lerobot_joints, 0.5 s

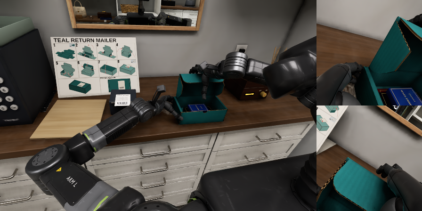R joints 106 36 -82 106 54 -77 74, 582 -83 138, 26 13 -96, 97 0 26, 96, tips 16 -36 107, 21 130 107, 4 130 108, -13 131 105, -31 125 84. L joints 73 43 -70 106 62 -32 84, 547 5 44, -4 -87 -50, -100 5 0, 96, tips 13 21 118, 22 -118 117, 4 -117 119, -12 -111 119, -28 -108 99. Torso joints 214. Base. Camera -16 250 485, 79 -21 -58, -22 -97 6
{"right_j1.pos": 105.8, "right_j2.pos": 35.9, "right_j3.pos": -81.7, "right_j4.pos": 106.1, "right_j5.pos": 53.7, "right_j6.pos": -76.8, "right_j7.pos": 74.3, "right_grip.pos": 100, "right_thumb_x.pos": 15.6, "right_thumb_y.pos": -35.7, "right_thumb_z.pos": 106.6, "right_index_x.pos": 20.8, "right_index_y.pos": 129.7, "right_index_z.pos": 107.3, "right_middle_x.pos": 3.8, "right_middle_y.pos": 130.4, "right_middle_z.pos": 107.9, "right_ring_x.pos": -12.6, "right_ring_y.pos": 130.9, "right_ring_z.pos": 104.7, "right_little_x.pos": -30.6, "right_little_y.pos": 124.9, "right_little_z.pos": 83.5, "left_j1.pos": 73.4, "left_j2.pos": 43.2, "left_j3.pos": -70.3, "left_j4.pos": 106.0, "left_j5.pos": 62.4, "left_j6.pos": -31.7, "left_j7.pos": 84.2, "left_grip.pos": 100, "left_thumb_x.pos": 13.3, "left_thumb_y.pos": 20.6, "left_thumb_z.pos": 118.0, "left_index_x.pos": 21.6, "left_index_y.pos": -118.4, "left_index_z.pos": 116.6, "left_middle_x.pos": 3.9, "left_middle_y.pos": -116.8, "left_middle_z.pos": 118.9, "left_ring_x.pos": -12.1, "left_ring_y.pos": -111.5, "left_ring_z.pos": 119.2, "left_little_x.pos": -27.8, "left_little_y.pos": -108.4, "left_little_z.pos": 99.2, "t1.pos": 214.5, "forward.pos": 0.0, "left.pos": 0.0, "turn_left.pos": 0.0}

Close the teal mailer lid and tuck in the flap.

{"right_j1.pos": 107.5, "right_j2.pos": 36.4, "right_j3.pos": -84.4, "right_j4.pos": 121.6, "right_j5.pos": 46.2, "right_j6.pos": -89.4, "right_j7.pos": 87.5, "right_grip.pos": 100, "right_thumb_x.pos": 15.3, "right_thumb_y.pos": -36.5, "right_thumb_z.pos": 106.3, "right_index_x.pos": 20.8, "right_index_y.pos": 129.2, "right_index_z.pos": 107.6, "right_middle_x.pos": 3.8, "right_middle_y.pos": 130.4, "right_middle_z.pos": 107.7, "right_ring_x.pos": -12.6, "right_ring_y.pos": 130.9, "right_ring_z.pos": 104.6, "right_little_x.pos": -30.7, "right_little_y.pos": 125.4, "right_little_z.pos": 82.9, "left_j1.pos": 73.5, "left_j2.pos": 43.1, "left_j3.pos": -70.6, "left_j4.pos": 105.7, "left_j5.pos": 63.2, "left_j6.pos": -31.4, "left_j7.pos": 83.5, "left_grip.pos": 100, "left_thumb_x.pos": 13.2, "left_thumb_y.pos": 12.6, "left_thumb_z.pos": 121.0, "left_index_x.pos": 21.4, "left_index_y.pos": -110.1, "left_index_z.pos": 120.4, "left_middle_x.pos": 3.7, "left_middle_y.pos": -112.2, "left_middle_z.pos": 120.1, "left_ring_x.pos": -11.6, "left_ring_y.pos": -109.9, "left_ring_z.pos": 119.8, "left_little_x.pos": -27.8, "left_little_y.pos": -108.5, "left_little_z.pos": 99.2, "t1.pos": 215.2, "forward.pos": 0.0, "left.pos": 0.0, "turn_left.pos": 0.0}
